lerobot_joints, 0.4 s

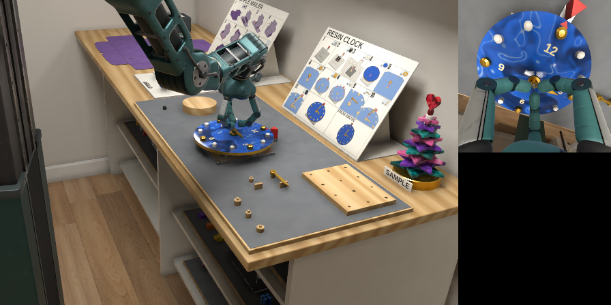R joints -46 28 66 34 -72 121, 381 401 914, -1 1 -100, 20 -98 -1, 13, tips 0 -15 136, 13 7 136, -13 8 137. Torso joints 808. Base. Camera 117 -837 1467, 18 88 -45, 98 -18 4
{"j1.pos": -46.2, "j2.pos": 28.4, "j3.pos": 66.1, "j4.pos": 34.1, "j5.pos": -72.2, "j6.pos": 120.7, "grip.pos": 9, "thumb_x.pos": 0.0, "thumb_y.pos": -15.1, "thumb_z.pos": 136.3, "index_x.pos": 12.6, "index_y.pos": 7.3, "index_z.pos": 136.2, "middle_x.pos": -13.3, "middle_y.pos": 7.7, "middle_z.pos": 136.6, "t1.pos": 808.5, "forward.pos": 0.0, "left.pos": 0.0, "turn_left.pos": 0.0}

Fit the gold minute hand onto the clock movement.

{"j1.pos": -42.5, "j2.pos": 27.6, "j3.pos": 78.4, "j4.pos": 31.2, "j5.pos": -79.8, "j6.pos": 130.2, "grip.pos": 17, "thumb_x.pos": 0.0, "thumb_y.pos": -20.4, "thumb_z.pos": 136.3, "index_x.pos": 18.6, "index_y.pos": 10.3, "index_z.pos": 136.2, "middle_x.pos": -17.7, "middle_y.pos": 10.3, "middle_z.pos": 136.7, "t1.pos": 808.4, "forward.pos": 0.1, "left.pos": 0.0, "turn_left.pos": 0.0}
